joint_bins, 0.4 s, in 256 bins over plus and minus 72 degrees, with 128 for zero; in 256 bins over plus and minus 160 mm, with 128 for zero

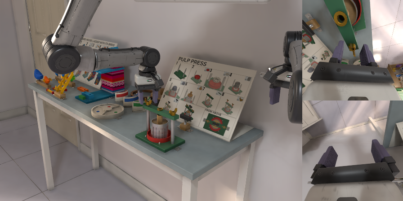R joints -38 2 0 142 0 -105 34, 157 -248 248, -1 -4 -100, 54 84 -4, 94. L joints -8 36 -31 114 26 -87 73, 284 248 155, 0 -1 -100, -56 83 0, 46. Torso joints 730. Base. Camera -732 -133 549, 88 32 -34, 34 -94 0

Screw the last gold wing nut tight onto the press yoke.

128 128 128 128 128 128 128 255 116 103 154 128 111 118 191 124 128 128 128 128
